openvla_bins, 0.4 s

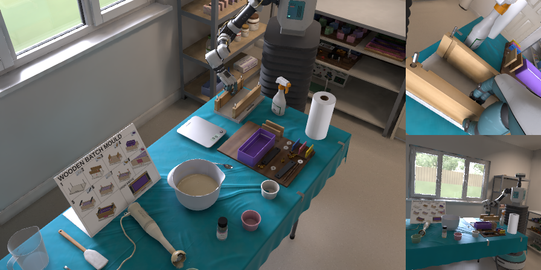R 153 -247 2314, 1 74 67, 82 38 -43, 21, tips 15 29 124, 23 65 125, 6 65 125, -10 43 56, -22 42 51. Base. Camera 1434, 0 -74 -67

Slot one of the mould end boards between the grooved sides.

128 127 127 128 128 128 82 128 126 128 129 129 128 128 129 128 128 126 134 128 126 132 128 128 128
